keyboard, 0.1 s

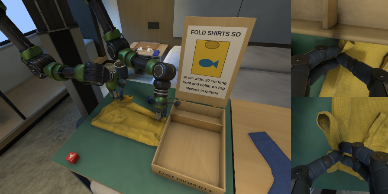R -173 519 601, 16 98 9, -36 15 -92, 0, tips 0 -4 141, 12 8 145, -12 7 145. L 40 557 480, 5 99 13, -37 14 -92, 0, tips 0 4 141, 12 -7 145, -12 -7 144. Base. Camera 607, -5 66 75, 100 7 0

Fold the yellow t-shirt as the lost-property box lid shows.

R> a2 r1 s6 i1 L> a1 s3 i1 l1
